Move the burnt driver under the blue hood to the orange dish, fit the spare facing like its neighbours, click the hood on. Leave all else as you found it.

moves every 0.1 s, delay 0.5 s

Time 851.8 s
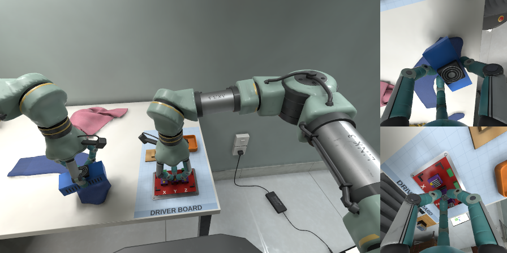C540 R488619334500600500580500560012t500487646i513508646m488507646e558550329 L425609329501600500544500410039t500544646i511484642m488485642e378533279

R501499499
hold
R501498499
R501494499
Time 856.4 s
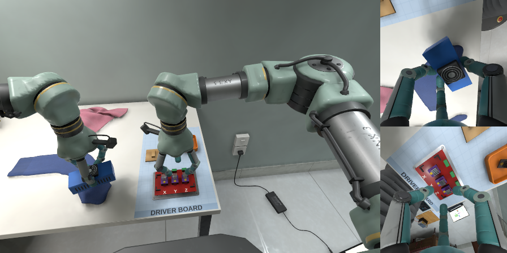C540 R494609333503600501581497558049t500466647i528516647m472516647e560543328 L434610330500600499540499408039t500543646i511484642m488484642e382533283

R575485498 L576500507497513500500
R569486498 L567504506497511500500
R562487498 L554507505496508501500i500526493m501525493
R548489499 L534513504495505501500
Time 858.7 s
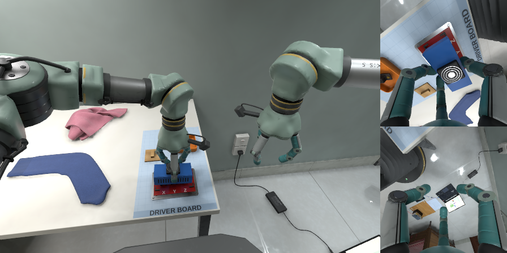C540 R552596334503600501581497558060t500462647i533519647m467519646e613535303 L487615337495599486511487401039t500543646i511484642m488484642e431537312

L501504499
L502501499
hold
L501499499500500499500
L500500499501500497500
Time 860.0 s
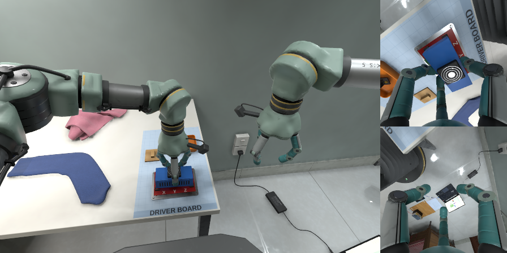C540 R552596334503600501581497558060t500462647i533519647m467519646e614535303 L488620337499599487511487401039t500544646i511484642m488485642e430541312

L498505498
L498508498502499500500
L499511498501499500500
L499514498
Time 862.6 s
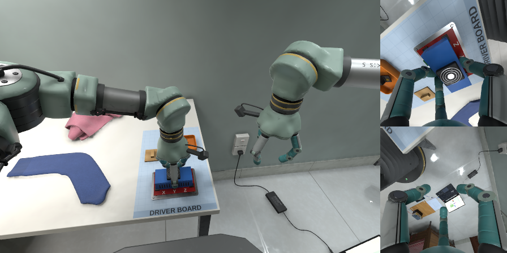C540 R552596334503600501581497558060t500462647i533519647m467519646e613535303 L488621336499600496511497401038t500541645i508482640m491482640e427540311

L499479499t500521501i533490506m468490506
L498466498t500515501i531492505m470492505
L494458496t500505500i520496502m481496502
L483453492t500496500i510499500m490499500
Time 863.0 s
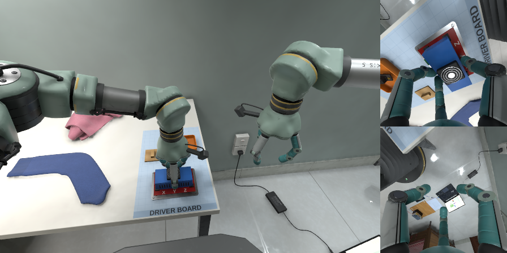C540 R552596334503600501581497558060t500462647i533519647m467519646e613535303 L488621337499600498511498401044t500546645i510481640m489481640e427540311

L472454487t500493500i505500500
L464461484m497500500
L462468483
L468477486
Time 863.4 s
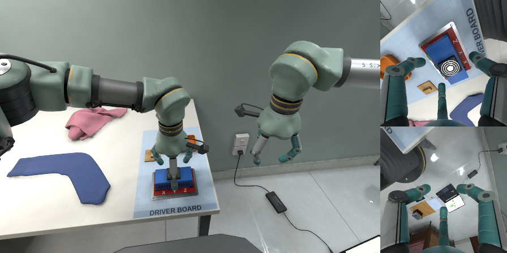C540 R552596334503600501581497558060t500462647i533519647m467519646e613535303 L487613337499600498511498401093t500564646i541472646m459472647e426536310

L475483489t500499500
L486490493
hold
hold
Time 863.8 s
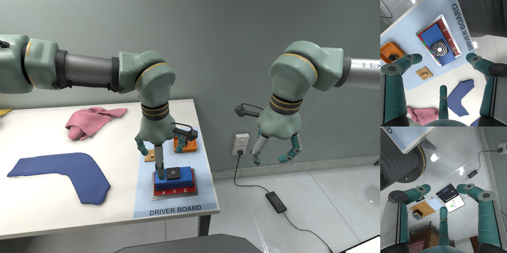C540 R552596334503600501581497558060t500462647i533519647m467519646e613535303 L479599333499600498511498401096t500557646i548472646m452472647e419526305

hold
hold
hold
hold
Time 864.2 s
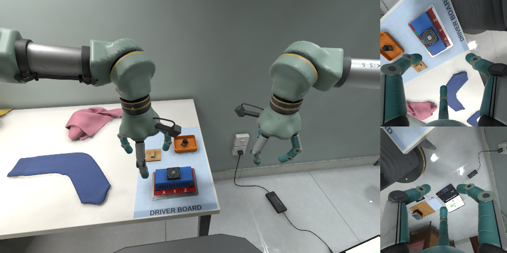C540 R552596334503600501581497558060t500462647i533519647m467519646e614535303 L471594330499600498511498401096t500556646i548472646m452472647e410522300

hold
hold
hold
hold
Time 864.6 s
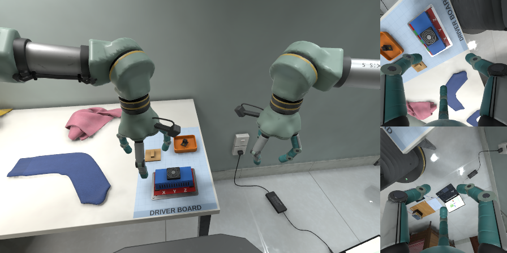C540 R552596334503600501581497558060t500462647i533519647m467519646e614535303 L471594330499600498511498401096t500556646i548472646m452472647e410522300

hold
hold
hold
hold
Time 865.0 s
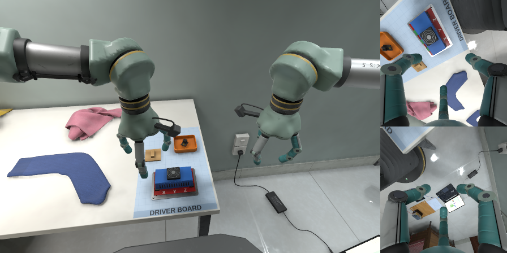C540 R552596334503600501581497558060t500462647i533519647m467519646e614535303 L471594330499600498511498401096t500556646i548472646m452472647e410522300

done
